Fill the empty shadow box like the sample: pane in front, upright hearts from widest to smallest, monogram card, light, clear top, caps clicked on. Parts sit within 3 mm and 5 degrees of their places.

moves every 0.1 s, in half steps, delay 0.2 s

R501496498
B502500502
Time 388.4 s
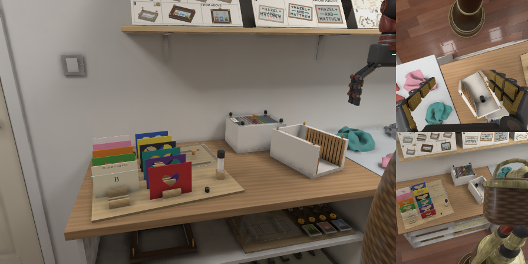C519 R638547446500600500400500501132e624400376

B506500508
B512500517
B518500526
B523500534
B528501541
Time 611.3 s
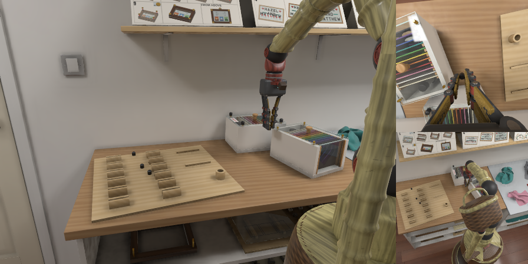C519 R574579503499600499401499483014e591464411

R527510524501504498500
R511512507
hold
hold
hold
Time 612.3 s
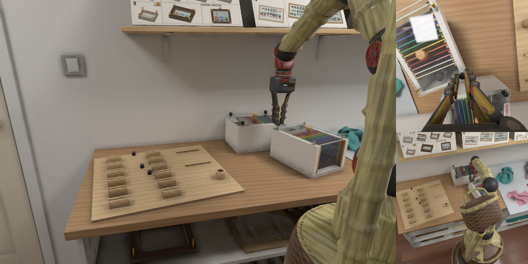C519 R585579514500600500401500489014e594467418

hold
hold
R500498500
R500504500
R498508499
R499508498
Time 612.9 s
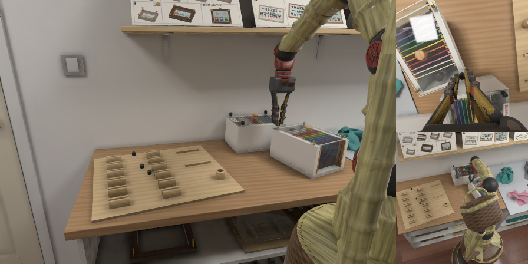C519 R585579513500600500401500489014e594467418

R499506498
R501508498
R499510498
R499510498
R499510498
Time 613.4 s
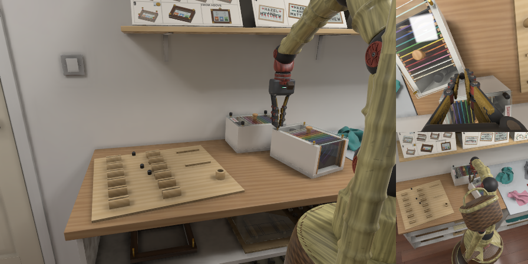C519 R585582514500600500401500489014e593468419

R499514498
R499518498
R499522498
R500498500
hold
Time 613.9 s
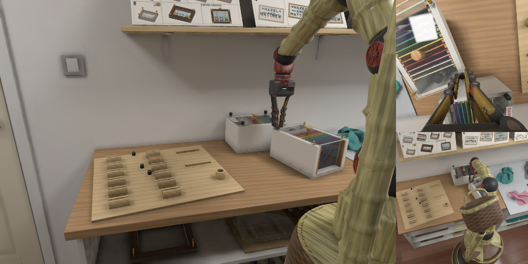C519 R585582514500600500401500489014e593468420

hold
R499498498
hold
hold
R499494498
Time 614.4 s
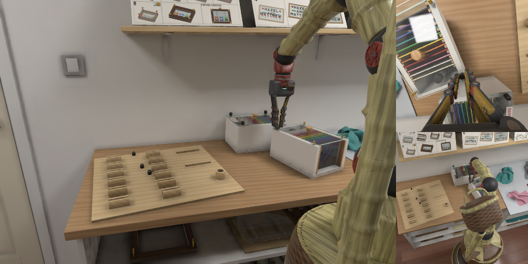C519 R585582514500600500401500489014e593468419

R499492498
hold
hold
hold
R499496496
hold
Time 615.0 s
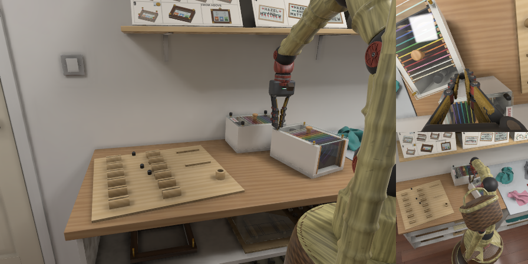C519 R585582514500600500401500489014e594468419

hold
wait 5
R499496498500500500510
hold
hold
hold
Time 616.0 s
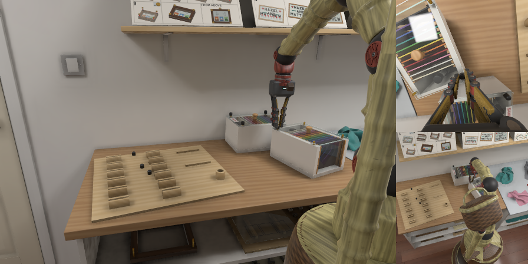C519 R585582513500600500401500489014e594468419

hold
hold
hold
hold
R491474496
R475456493500500500503
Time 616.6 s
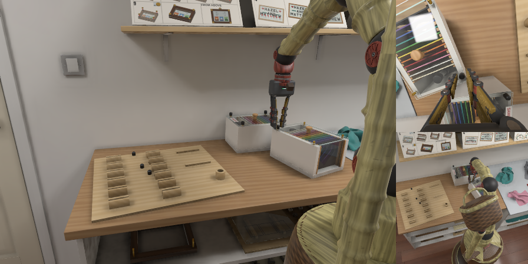C519 R585582513500600500401500489024e594468419

R440460486
R407484478
R387496475
R386498477500498500500
R389498475
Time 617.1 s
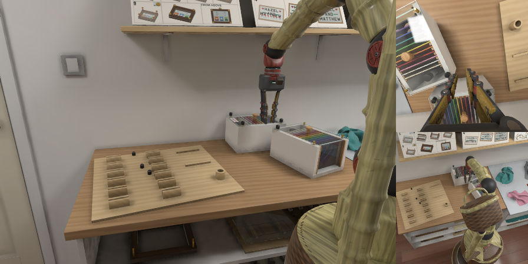C519 R570576511500600500401500489024e590466416

R389502473
R389504475
R391508476499498502500
R391512476
R391514476
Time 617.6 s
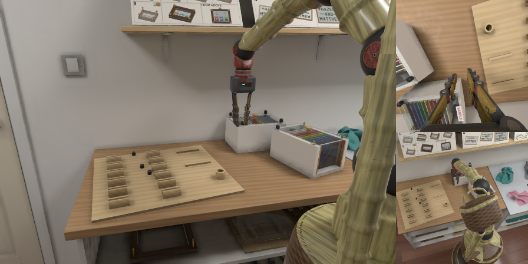C519 R541577505501600500401501488027e579467415

R393518476501498502500
R393522476
R394524477
R394524479
R394526477499498504500
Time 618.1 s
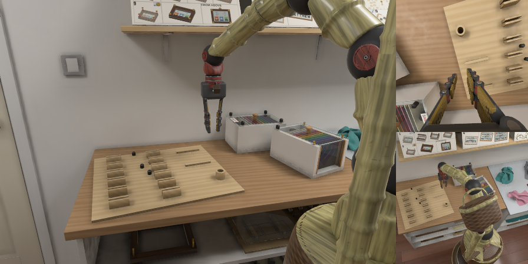C519 R512583499501600500401501486027e567472417

R394526477
R394528477
R394528477501498502500
R394528477
R394524479
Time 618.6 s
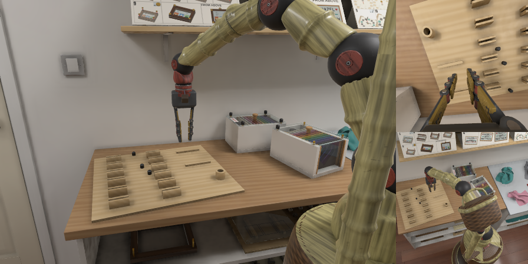C519 R483590493501600500401501485027e551480421

R396526479
R396526477
R398526478499498502500
R408524480
R435526487
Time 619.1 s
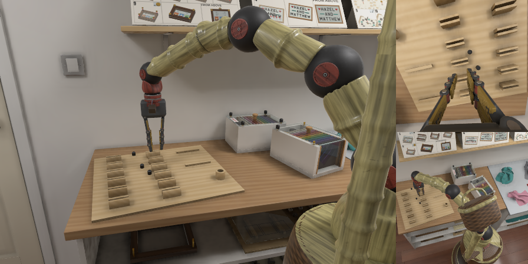C519 R455598487501600500401501485027e534493423

R465524493501500504500
R490514497
hold
hold
hold
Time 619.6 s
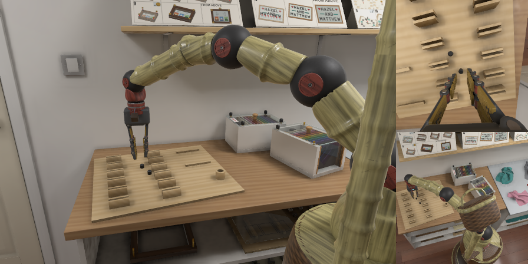C519 R442604485500600500401500484027e524504424

hold
hold
hold
R506494500
hold
hold
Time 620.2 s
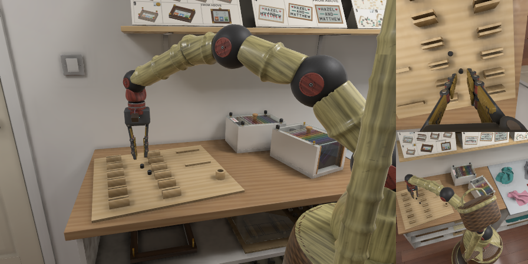C519 R442604485499600500401499484027e524504424

hold
R504510499500500500497
R507524498
R507536498
R504534499
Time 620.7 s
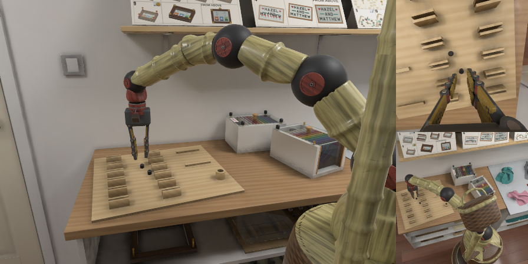C519 R443606485499600500401499484027e524504424

R502532499
R502524499
R502512499
hold
hold
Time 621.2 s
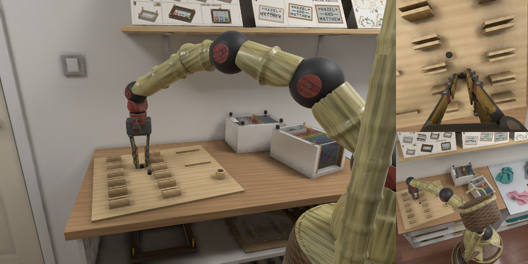C519 R443615485500600500401500484024e523507425

R502494499500500500476
hold
R502496499
hold
hold
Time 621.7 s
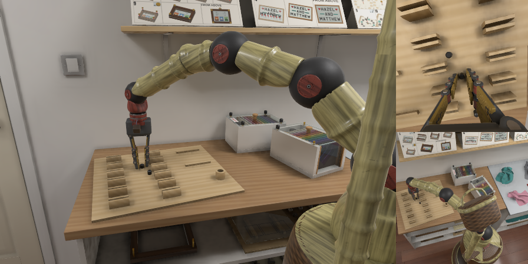C519 R443615485500600500401500484023e523508425

hold
hold
hold
hold
hold
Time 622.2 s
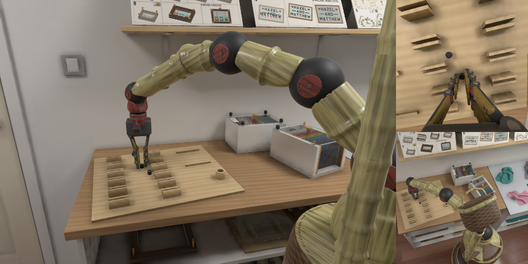C519 R443615485500600500401500484014e523508425

R504470499
R508442500
R530420506
R560424514500502500500
R587442523
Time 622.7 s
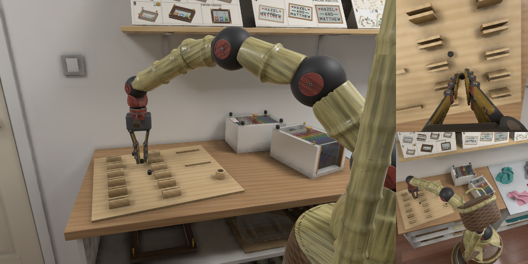C519 R444607485499600500401499484014e524505424

R601462526498504499500
R609476526499504498500
R608476528501504498500
R609474526501504498500
R609472526501504498500
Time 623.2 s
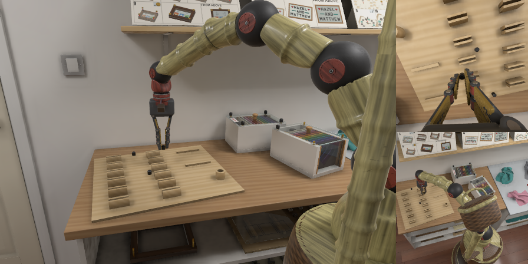C519 R467597491499600500401499486014e538490423

R609474526499504498500
R608476528499504498500
R608476528501504498500
R608474528501504498500
R609474526500504500500
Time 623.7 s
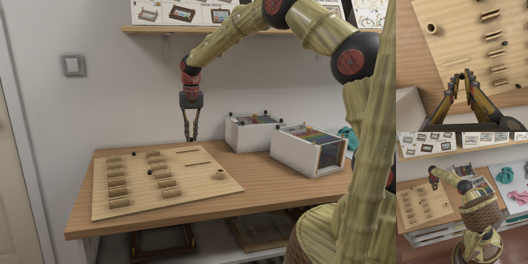C519 R495591498499600500401499490014e554480422

R609474526500504500500
R608476528501504498500
R608476528499504498500
R608476528499504498500
R610476529501504498500
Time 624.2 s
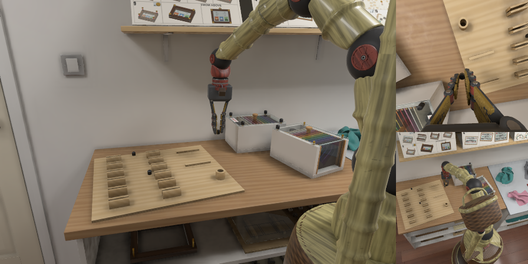C519 R523585505499600500400499493014e569473421

R611476527501504498500
R609476526501504498500
R608478528501506498500
R608480528501506498500
R608484528501504498500
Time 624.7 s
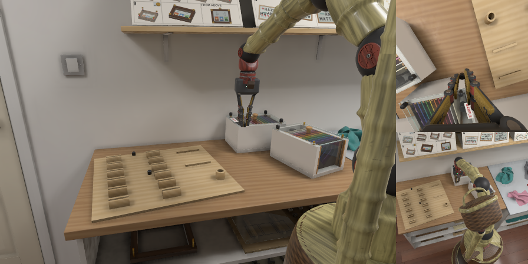C519 R551580513499600500400499497014e581470420

R608486528501504498500
R609488526
R609490526501504498500
R609492526501504498500
R609496526501504498500
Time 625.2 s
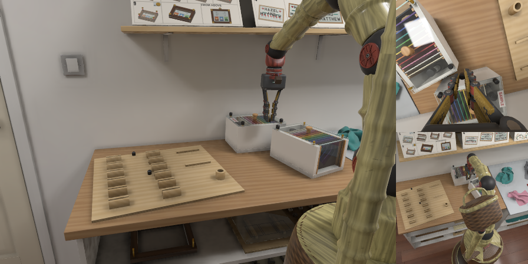C519 R580577520499600500400499501014e591469422

R608496528501504498500
R606496528501504498500
R603496525501504498500
R593500522501504498500
R566508515
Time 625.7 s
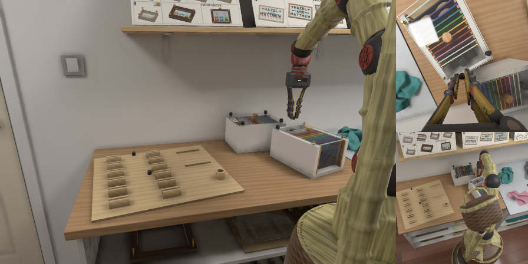C519 R608576528499600500400499505014e601472428

R535518507
R512514501
hold
hold
R499496496
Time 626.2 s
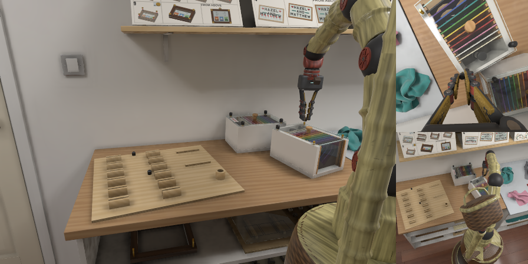C519 R621579531500600500400500506014e607476433

hold
hold
R497496497
R495496495
hold
hold
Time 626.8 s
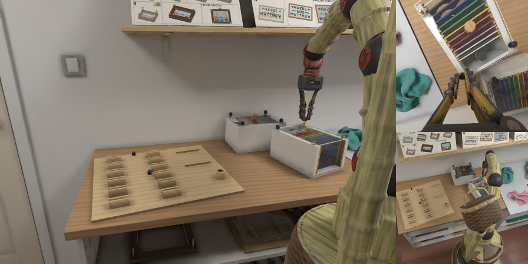C519 R620579531500600500400500506014e607475433

hold
R499498498
R499502498
R499504498
R499506498
R499506498
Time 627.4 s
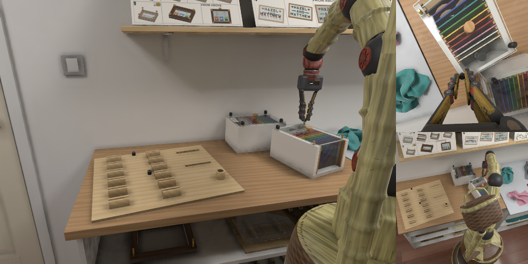C519 R620580531500600500400500506014e607475433

R499508498
R499508496
R499508496
R499506496
R499512498
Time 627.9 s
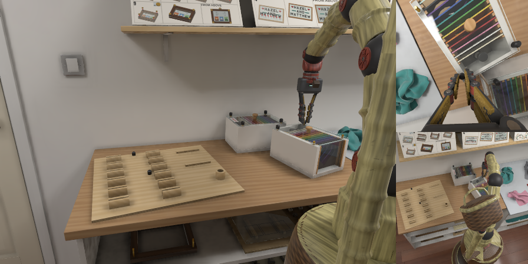C519 R620582531500600500400500506014e607476433

R499516498
R499518496
R499522496
R499498498
hold
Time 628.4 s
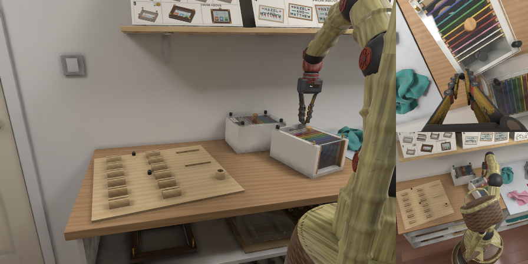C519 R620583531500600500400500506014e607476434

hold
hold
hold
hold
R497494495
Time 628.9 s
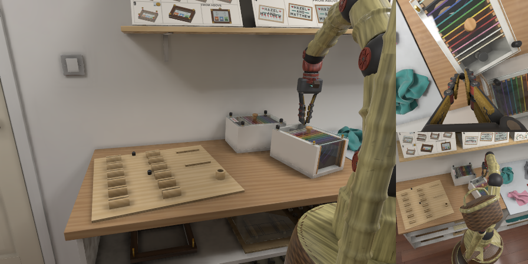C519 R620583531500600500400500506014e607476434

R497490495
hold
hold
hold
R499496496500500500500
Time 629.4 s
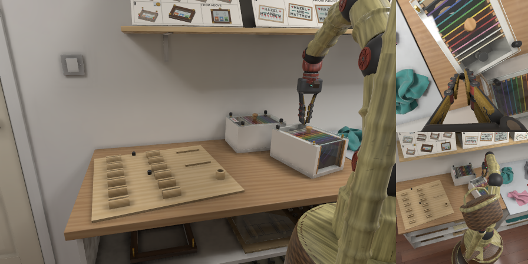C519 R620583531500600500400500506014e607476433

hold
hold
hold
R499496496500500500510
hold
hold
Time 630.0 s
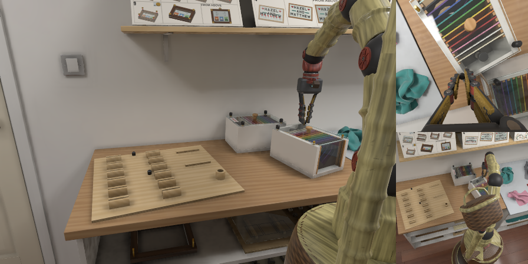C519 R620583531501600500400501506014e607476433

hold
hold
hold
hold
hold
R489472495
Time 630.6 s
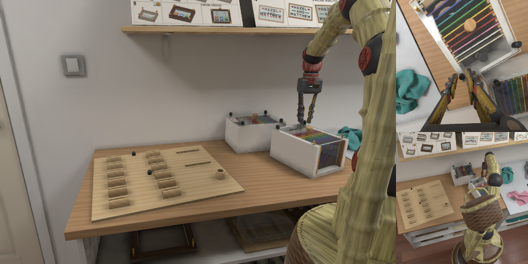C519 R620583531501600500400501506024e607476433

R476454490499500502503
R442458479
R412484465500498500500
R393498458
R393496460
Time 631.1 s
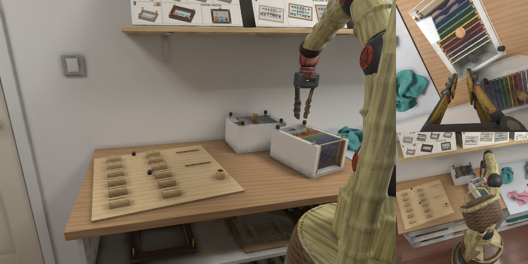C519 R612577528500600500400500506024e605473430

R395496460
R395498458
R395500458499498502500
R395500460
R395502460
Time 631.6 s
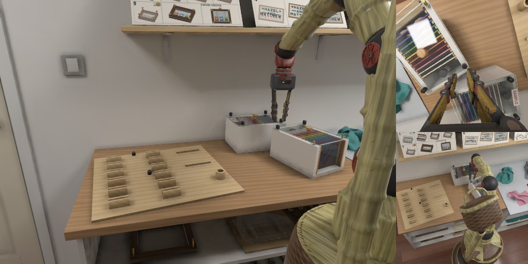C519 R584577518501600500400501505027e594469421

R393504460
R395508458
R395510458
R397512461499498502500
R397516461
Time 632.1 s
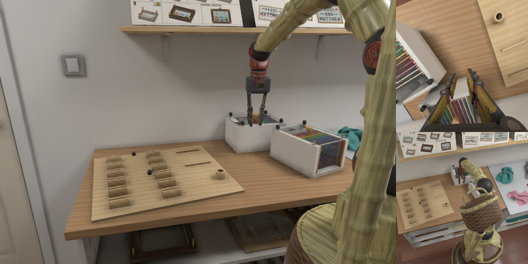C519 R557579508501600500400501505027e585467416

R397518461
R399518461
R399520461499498502500
R399522461
R399520461
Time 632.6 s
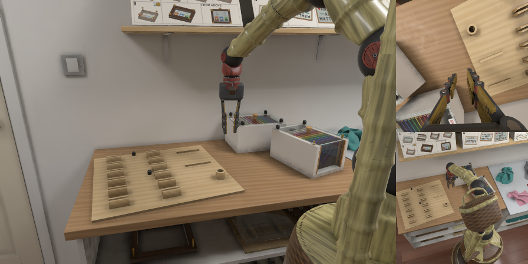C519 R529584498501600500400501504027e575469414

R400520462
R400520462
R400520464501498504500
R400520464
R400520462
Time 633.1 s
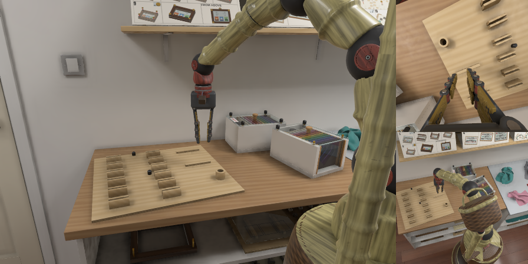C519 R502590488501600500400501503027e562473415

R399520461
R399522461
R398522463499498502500
R400520464
R404518465
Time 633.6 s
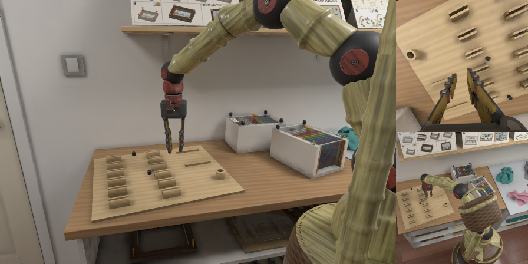C519 R475597478500600501400500502027e547480415

R414520467
R440524476
R468526488
R493514496
hold
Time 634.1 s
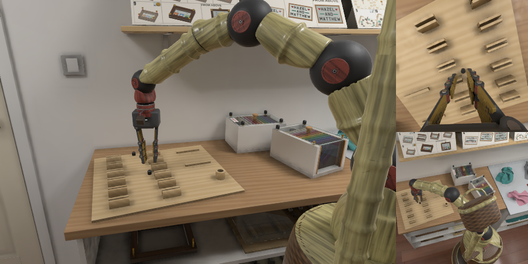C519 R453603471500600500400500501027e533490415

hold
hold
hold
R502498501
hold
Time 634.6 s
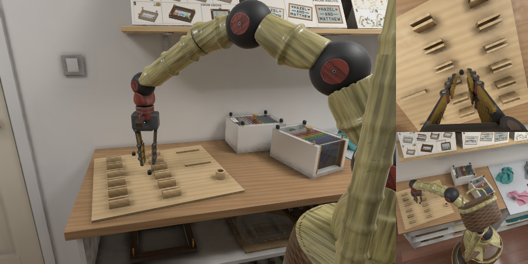C519 R453605470499600500400499501027e532491415

R505496503
hold
hold
hold
R502510499500500500497
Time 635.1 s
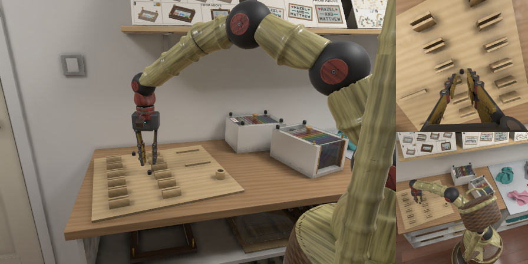C519 R453605471499600500400499501027e532491415

R502522499
R504534499
R502532499
R505530497
R502522499
R502510499
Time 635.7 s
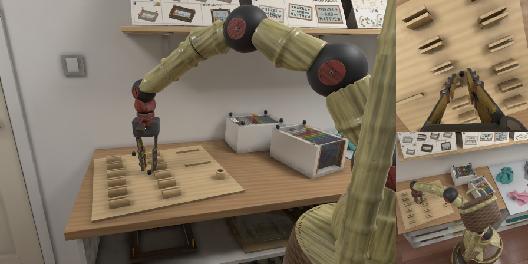C519 R453611471500600500400500501025e530494417

hold
hold
R502494499500500500476
R502496501
hold
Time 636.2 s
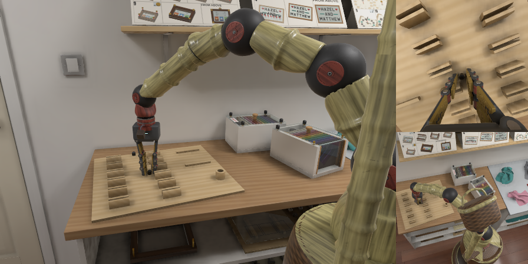C519 R453615471500600500400500501024e529495417

hold
hold
hold
hold
hold
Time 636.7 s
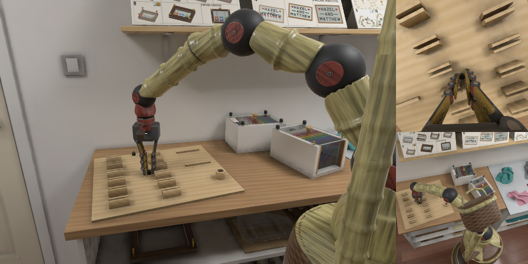C519 R453615471500600500400500501015e529496417

hold
hold
hold
hold
hold
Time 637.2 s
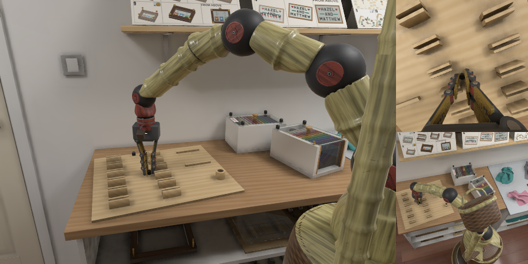C519 R453615471500600500400500501014e529496417

hold
R505494497
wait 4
R502472499
R506446500
R529426499501496502500
